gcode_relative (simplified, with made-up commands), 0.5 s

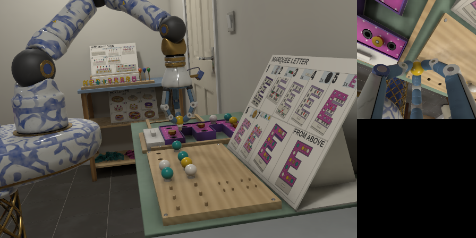R 406 -178 88, 0 0 -100, -42 -91 0, 19, tips 0 -16 145, 16 9 145, -16 10 146. Base. Camera -128 -1035 304, 51 83 -21, 84 -54 -7

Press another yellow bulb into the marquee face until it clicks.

G91 G1 X100.7 Y83.9 Z-5.4 A0.0 B0.0 C0.0 S4.7
